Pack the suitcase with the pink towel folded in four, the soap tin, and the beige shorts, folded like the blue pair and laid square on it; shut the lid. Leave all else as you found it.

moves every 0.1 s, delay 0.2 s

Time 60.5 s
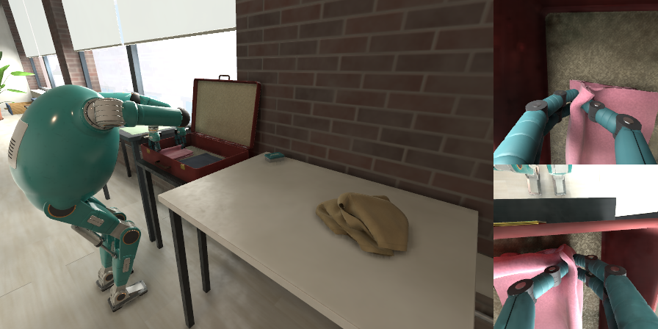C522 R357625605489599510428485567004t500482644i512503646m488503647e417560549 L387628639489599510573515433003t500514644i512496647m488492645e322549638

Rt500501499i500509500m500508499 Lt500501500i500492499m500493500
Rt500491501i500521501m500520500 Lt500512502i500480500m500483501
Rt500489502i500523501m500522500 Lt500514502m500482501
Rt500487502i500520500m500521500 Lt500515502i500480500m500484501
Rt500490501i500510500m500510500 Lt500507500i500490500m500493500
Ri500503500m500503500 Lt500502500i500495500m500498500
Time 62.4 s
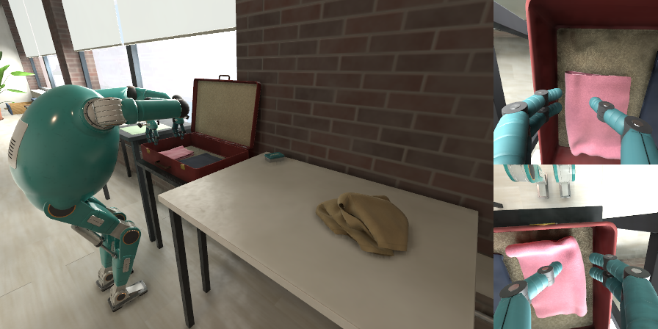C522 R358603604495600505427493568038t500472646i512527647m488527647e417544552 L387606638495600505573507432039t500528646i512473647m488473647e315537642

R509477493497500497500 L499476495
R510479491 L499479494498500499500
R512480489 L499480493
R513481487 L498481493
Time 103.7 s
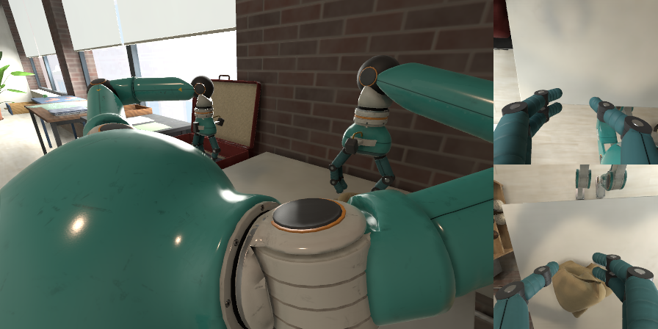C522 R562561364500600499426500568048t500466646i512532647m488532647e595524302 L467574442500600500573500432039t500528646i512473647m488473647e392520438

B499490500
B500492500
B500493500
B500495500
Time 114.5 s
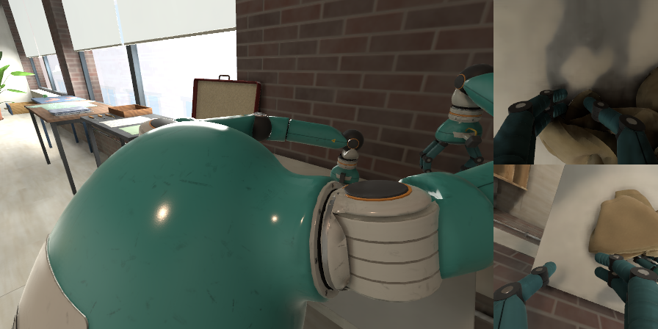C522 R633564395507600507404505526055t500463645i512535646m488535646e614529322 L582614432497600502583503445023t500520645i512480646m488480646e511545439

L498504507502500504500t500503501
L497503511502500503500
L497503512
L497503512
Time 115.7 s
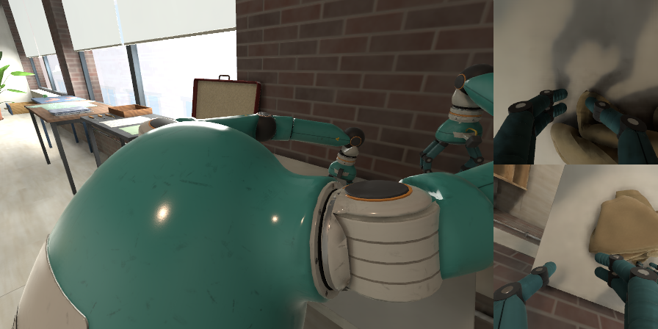C522 R633564395507599507404505526055t500463645i512535646m488535646e614529322 L580613443490599506582511444026t500523646i512480646m488480646e512545437

L497503513t500500501
L497503510t500499501
L498503506
Lt500499500
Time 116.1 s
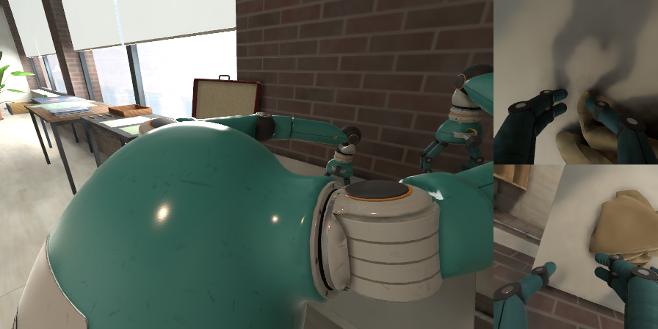C522 R633564395507599507404505526055t500463645i512535646m488535646e614529322 L580613448490599506582512444025t500522646i512480646m488480646e512545438

hold
hold
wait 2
L497503505
L495503511t500500499
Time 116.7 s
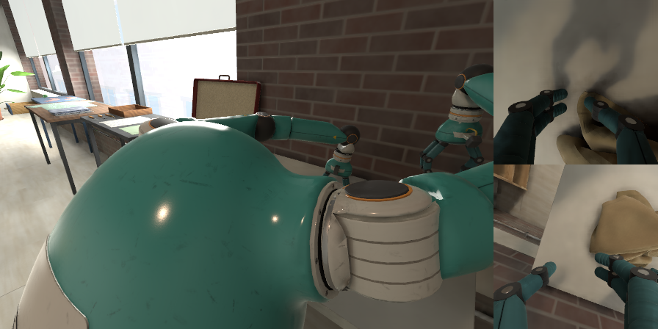C522 R633564395507600507404505526055t500463645i512535646m488535646e614529322 L580613448490599506582512444024t500521646i512480646m488480646e512545438

L494503515
L493502516
L493502516t500501500
L492502516
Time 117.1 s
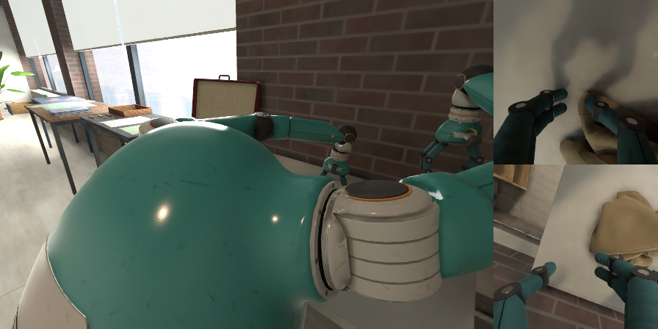C522 R633564395507600507404505526055t500463645i512535646m488535646e614529322 L578613453490599507582512445024t500521645i512480646m488480646e510545439

L492501516500499500500
L492502516
L492502515
L491501514
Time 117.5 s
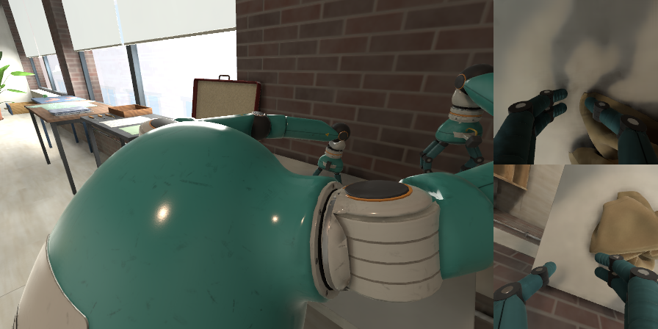C522 R633564395507600507404505526055t500463645i512535646m488535646e614529322 L575613460490599506583511445025t500522645i512480646m488480646e508545442

L490501514
L490502513t500499500
L490502513
L490501513t500499501
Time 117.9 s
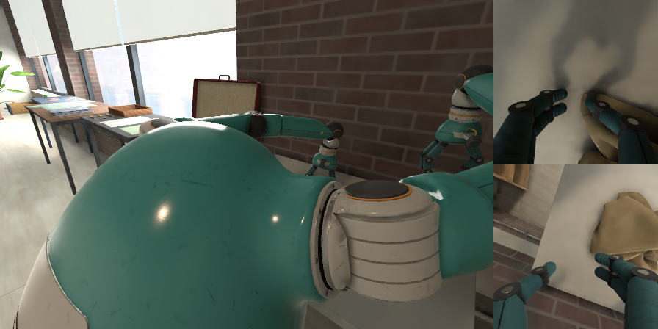C522 R633564395507600507404505526055t500463645i512535646m488535646e614529322 L571613465490599506583511445025t500522645i512480646m488480646e504545445

L490501513
L490502513
L489502512t500498500
L489502512
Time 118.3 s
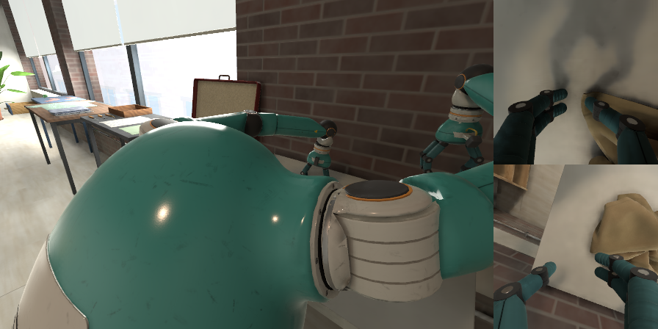C522 R633564395507600507404505526055t500463645i512535646m488535646e614529322 L567613470490599506583511445025t500522646i512480646m488480646e501545448

L489502513
L489501513
L489501513
L489501512
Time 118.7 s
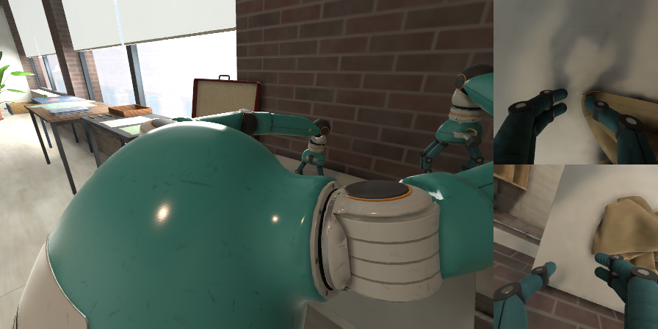C522 R633564395507600507404505526055t500463645i512535646m488535646e614529322 L562613475490599506583512445024t500521646i512480646m488480646e497544450

L489501512
L489501511
L491501509t500499499
L495501505
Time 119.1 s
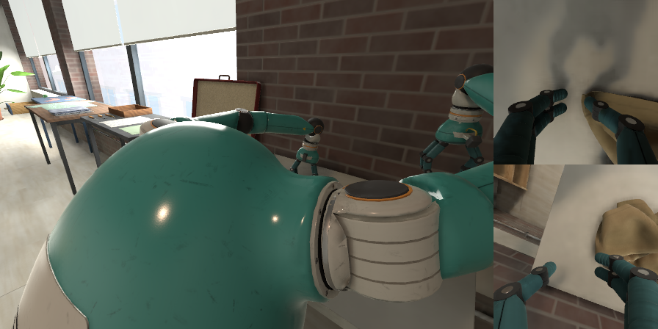C522 R633564395507600507404505526055t500463645i512535646m488535646e614529322 L558613480490599506583512445024t500521646i512480646m488480646e493544453

hold
L500501500
hold
R499503504499503501500t500502500i500499501m500499501 L500496500
R496508512496508503500t500509499i500494500m500494500 L501487500
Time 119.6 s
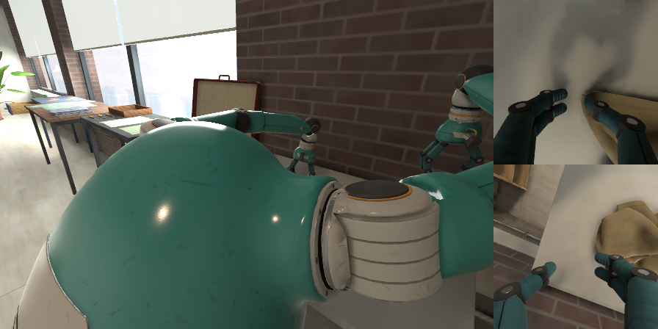C522 R633564395507600507404505526055t500463645i512535646m488535646e614529322 L556613481490599506583512445024t500521645i512480646m488480646e492544453

R494511518495511505500t500503500i500498500m500498500 L502482499500501500500
R492512521496512505500t500511498i500492499m500492499 L502484498500502500500
R492513521497511503500t500498500i500501500m500501500 L502488497499503499500t500500501
R491513521499511501500 L504490496498504498500t500501500
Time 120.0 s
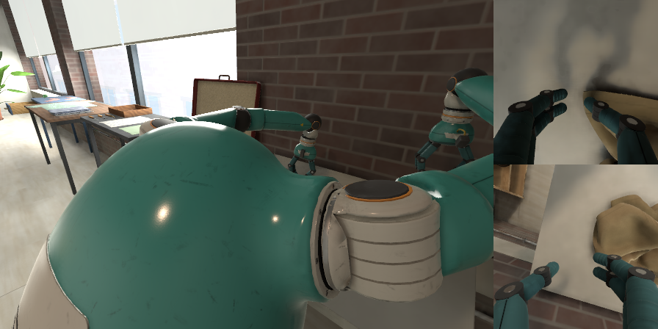C522 R631567400502600502407501538047t500468645i512532646m488532646e611530332 L557608481490599507582512444024t500520645i512480646m488480646e492541454

R490513522500511499500 L506493494498505498500
R489513523500510499500t500497501 L508494492498505497500
R488513524500510500500e488502521 L510495490497505497500
R487513525500510500500 L511495489497505497500
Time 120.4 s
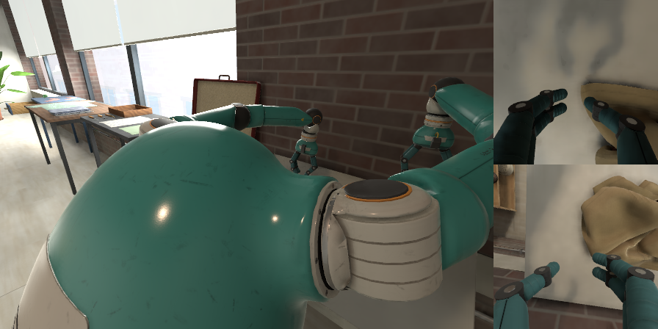C522 R627573410500600500415501553048t500467645i512532646m488532646e606533342 L559604479493600505579508439024t500521645i512480646m488480646e492540454

R486513526500510500500 L513496486498505497500
R485514527501510500500 L514498485498505497500
R488511521501508499500 L511499488498504498500
R495505509500504499500
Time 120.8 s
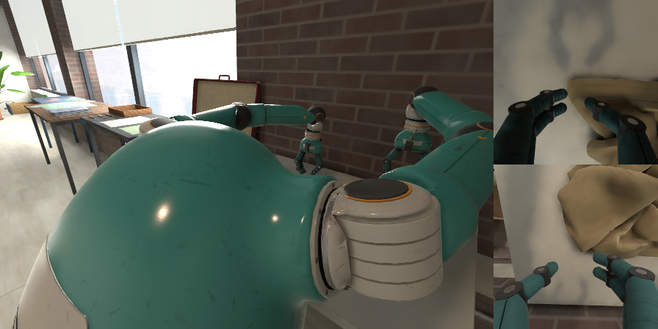C522 R621579421500600499424500565050t500466646i512533646m488533646e599534353 L564602473498600502574502433024t500521645i512480646m488480646e494539452

hold
hold
hold
L501506500t500509500i500491500m500491500
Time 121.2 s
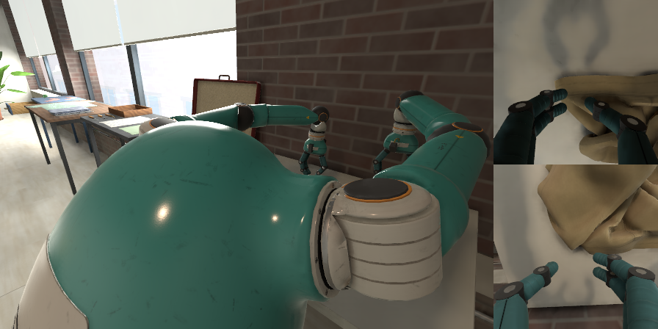C522 R619581425501600500428501569050t500466646i512533646m488533646e598535355 L566602471499600500573501431024t500521645i512480646m488480646e495539452

L502512499t500513500i500487500m500487500
L502515499
L501514500
L501514500500501499500
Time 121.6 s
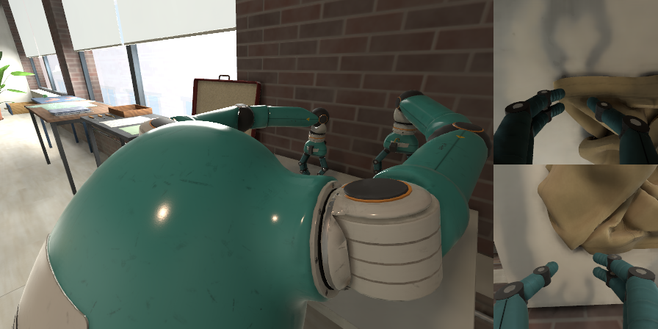C522 R619581425501600500428501569050t500466646i512533646m488533646e598535355 L567605471499600500572501431041t500530645i512472646m488471647e496542452

L502513500
L501508500
hold
L500500500
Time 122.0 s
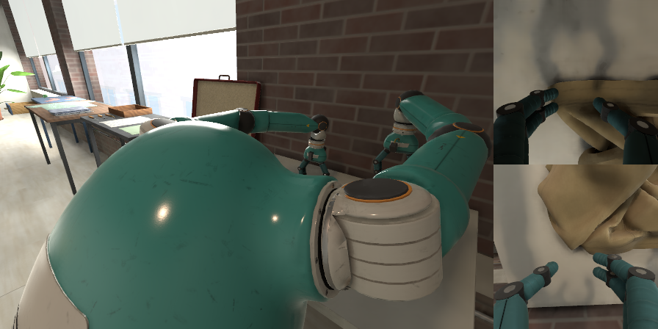C522 R619581425501600500428501569050t500466646i512533646m488533646e598535355 L568611471500600500572500431050t500534645i512467646m488467647e496544451

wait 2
L500502500
L500503500
L500503500
L500503500
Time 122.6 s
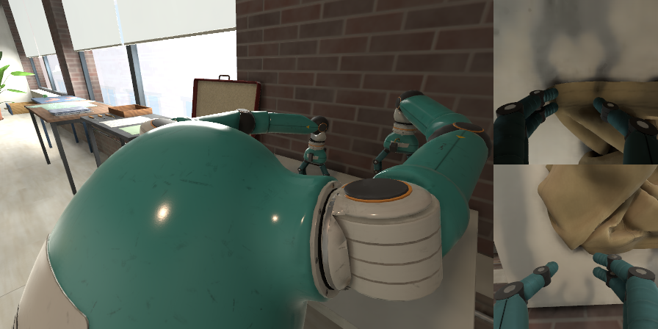C522 R619581425501600500428501569050t500466646i512533646m488533646e598535355 L568612471500600500572500431050t500534645i512467646m488467647e496545451

L500504500
L500504500
L500503500
L500503500
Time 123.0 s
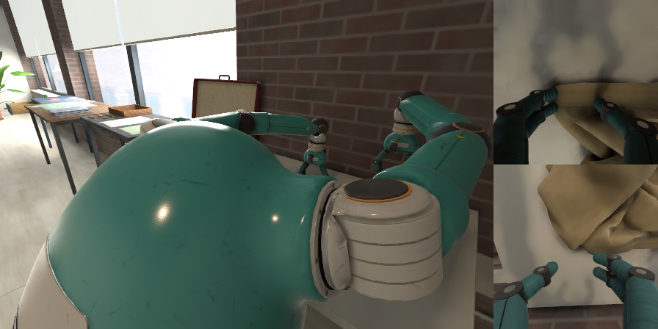C522 R619581425501600500428501569050t500466646i512533646m488533646e598535355 L568613471500600500572500430050t500534645i512467646m488467647e496545451

L500504500
L500504500
L500504500
Lt500500501
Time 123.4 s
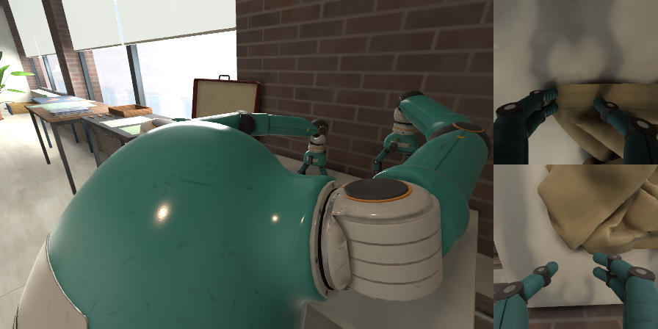C522 R619581425501600500428501569050t500466646i512533646m488533646e598535355 L568614471500600500572500430050t500534645i512467646m488467646e496546451

Li500500501
hold
Lm500500501
R500500501
Lt500496500i500505500m500504501
Lt500495500m500505500
Lt500494500i500506500m500505500
L500504500t500494500i500506500m500505500
Lt500494500i500506500m500505500
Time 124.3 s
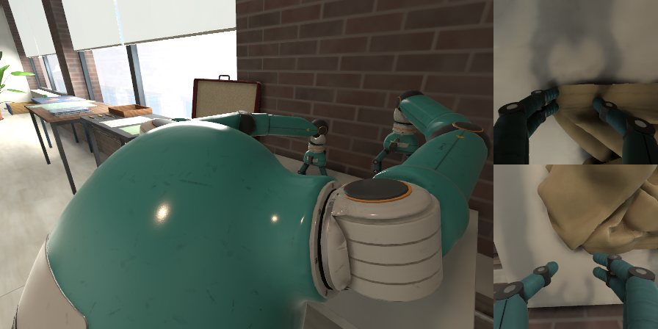C522 R619581425501600500428501569050t500466646i512533646m488533646e598535355 L568614471500600500572500430045t500531646i512470647m488469647e496546451

Lt500494500i500506500m500505500
Lt500494500i500506500m500505500
Lt500494500i500506500m500505500
Lt500494500i500506500m500505500
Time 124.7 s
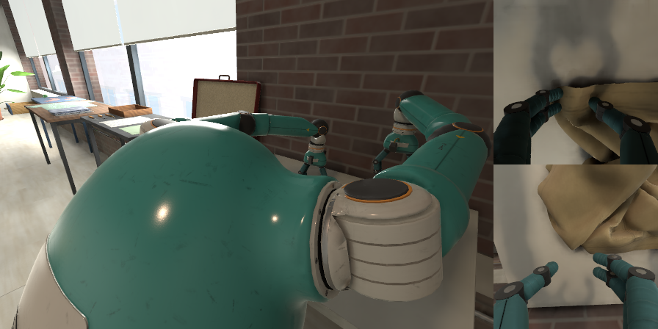C522 R619581425501600500428501569050t500466646i512533646m488533646e598535355 L568614471501600500572500430035t500526646i512476647m488473647e496546451

Lt500493499i500506499m500505500
Lt500493499i500506499m500505500
Lt500494499i500506499m500505500
L499503501t500494500i500505500m500505500
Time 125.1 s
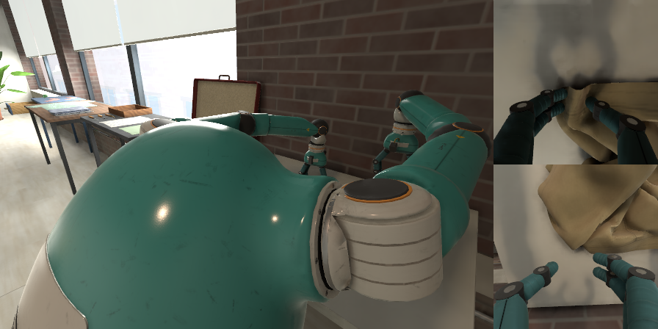C522 R619581425501600500428500569050t500466646i512533646m488533646e598535355 L568614471501600500572500430024t500521646i512482647m488478646e496546451

Lt500495500i500504500m500504500
L499504500t500495500i500504500m500504500
Lt500494499i500505500m500504500
L498504501m500504500
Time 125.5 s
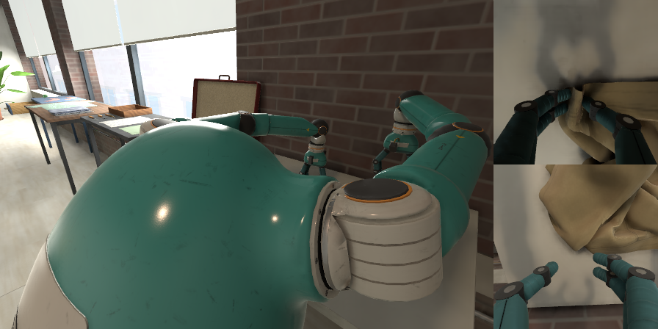C522 R619581425501600500428500569050t500466646i512533646m488533646e598535355 L568614471501600500572500430015t500516646i512487646m488482646e496546451

Lt500494500i500505500m500504500
Li500505500m500504500
Lt500500499i500505500m500504500
Lt500501499i500506499m500505500
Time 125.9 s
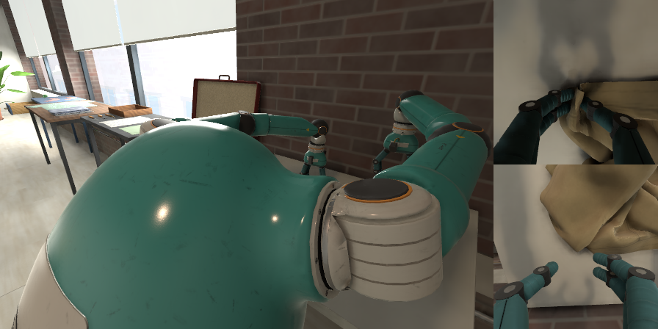C522 R619580425501600500428500569050t500466646i512533646m488533646e598535355 L568614471501600500572500430007t500512646i512491647m488486646e496546451

Li500507499m500505500
Li500506499m500505500
L500503500t500499500i500506500m500505500
Lt500499500m500506500
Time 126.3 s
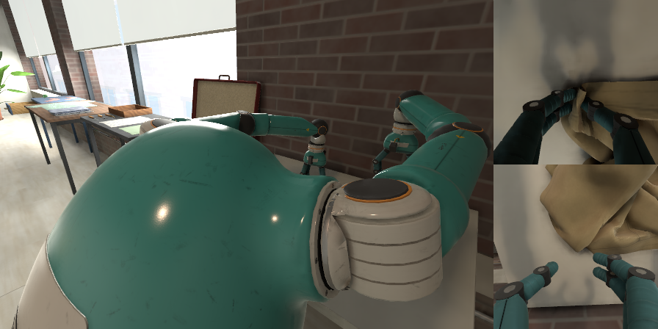C522 R619580425501600500428501569050t500466646i512533646m488533646e597535355 L568614471501600500572500431006t500515646i512495647m488489647e496546451

Li500505499m500506499
L500503499i500503498m500507499
Lm500507499
Li500502499m500507499
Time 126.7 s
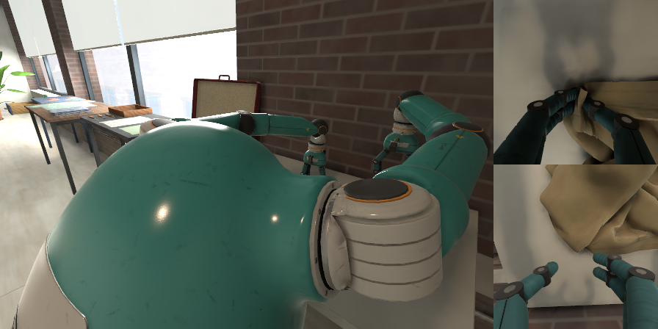C522 R619581425501600500428501569050t500466646i512533646m488533646e598535355 L568614471500600500572500431005t500516646i512497648m488493647e496546451

Lt500495498i500505498m500504498
L500503500t500488495i500510496m500509495
Lt500480491i500516492m500514492
Lt500476488i500520490m500518490
Li500519490
hold
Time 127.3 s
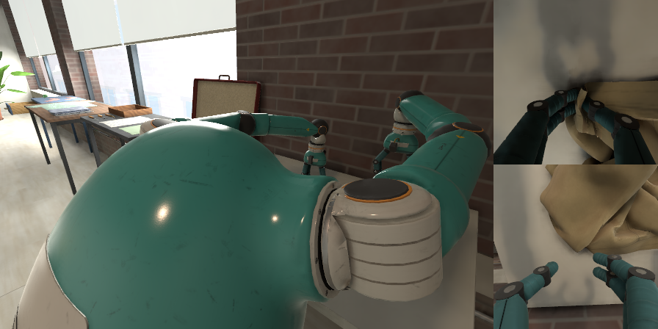C522 R619580425501600500428501569050t500466646i512533646m488533646e598535355 L568614471500600500572500430000t500514645i512498647m488496646e496546451

hold
L499493500
L499485500
L499481501500499500500m500516492
L498480501
L498480501
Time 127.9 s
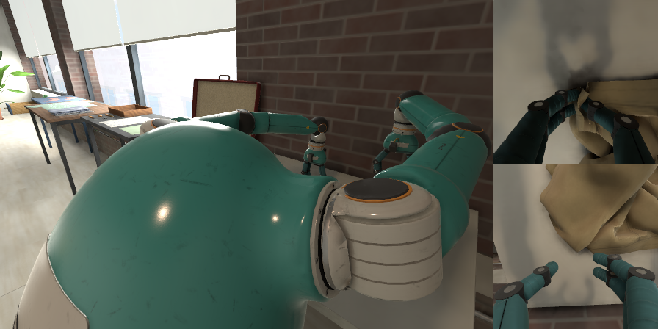C522 R619581425500600500428501569050t500466646i512533646m488533646e598535355 L568610471500600500572500431000t500514645i512498647m488497646e495543452

L498480502499500501500
L498480502
L498480502
L498480502
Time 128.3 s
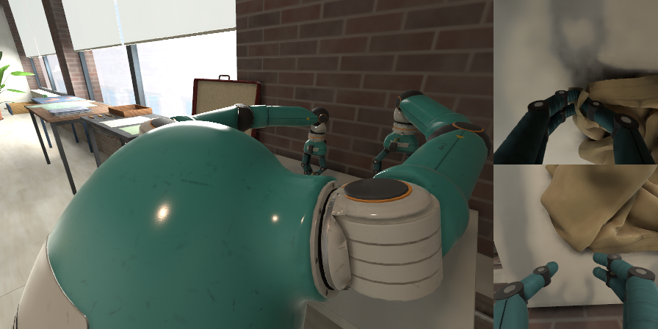C522 R619580425501600500428501569050t500466646i512533646m488533646e598535355 L567601472500600499572500431000t500514645i512498647m488497646e495539452

L497481502
L497481503
L496481504
L496481504
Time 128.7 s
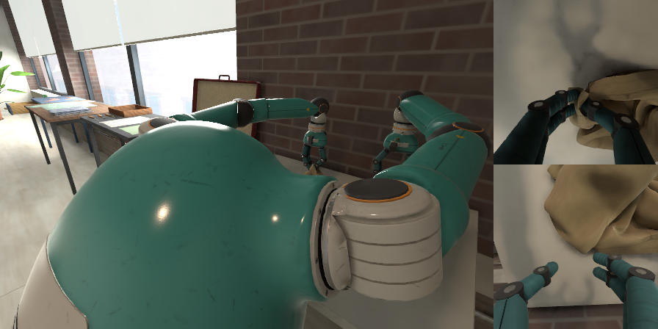C522 R619581425501600500428501569050t500466646i512533646m488533646e598535355 L566592473500600499572500431000t500514645i512498647m488497646e494534452

L496480504
L496480503
L496482504
L497489503
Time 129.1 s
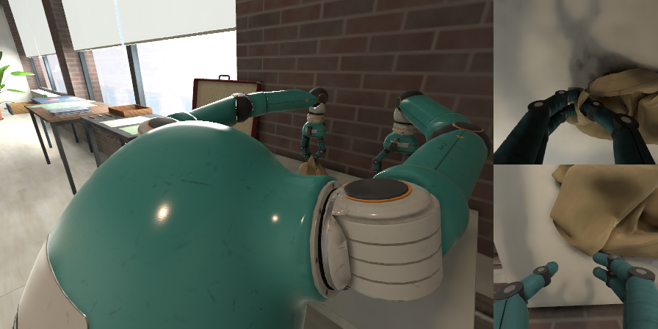C522 R619581425500600500428501569050t500466646i512533646m488533646e598535355 L564584474499600499572500431000t500514645i512498647m488497646e493530452

hold
L500500500
hold
hold
hold
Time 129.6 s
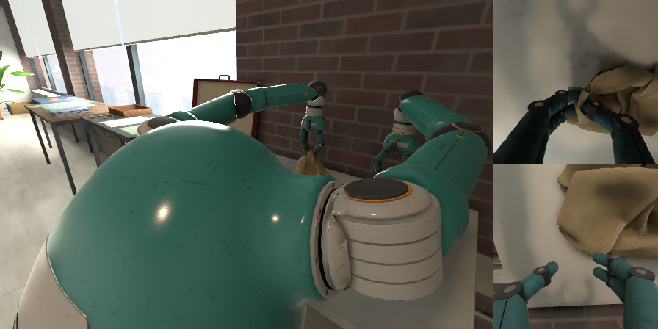C522 R619581425500600500428501569050t500466646i512533646m488533646e598535355 L563580475499600499572500431000t500514645i512498647m488497646e493529452

R500495496501505503500t500496500i500504500m500504500 L499492499502500498500
R499491492502510506500t500488500i500513500m500513500 L498484499504500496500
R499489490503512507500t500486500i500515500m500515500 L498480498505500495500
R498489490503512507500 L498481497505500495500
R498489491503512508500 L497481497505500495500
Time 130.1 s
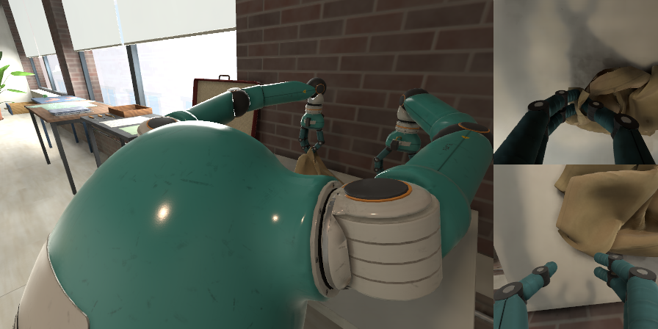C522 R619578423495600502435495576062t500460646i512539647m488539647e601535351 L563575475503600504573500431000t500514645i512498647m488497646e489526454

R498490492503511508500 L497481497505500495500
R497490492502511507500t500499500 L496480497504500495500
R496490492502512507500 L496480496504500495500
R496491492503512507500 L495481496505500496500
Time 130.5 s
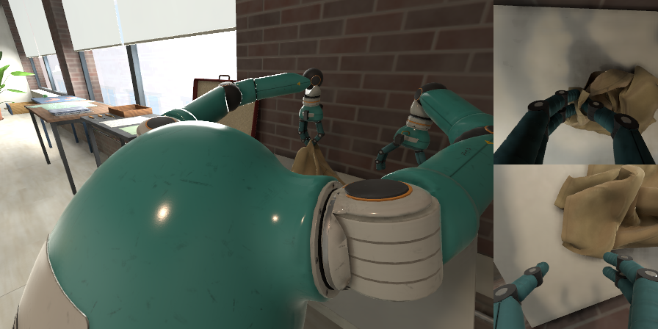C522 R618573419485598509450485585079t500452646i512548646m488548646e605535345 L562567474511599511572500431000t500514645i512499647m488497646e482522456

R496492492503511507500 L496481496505500496500
R496492492503511508500 L496480495505500495500
R495493492503512508500 L495480495504500495500
R495494492503512507500 L495480495504500496500
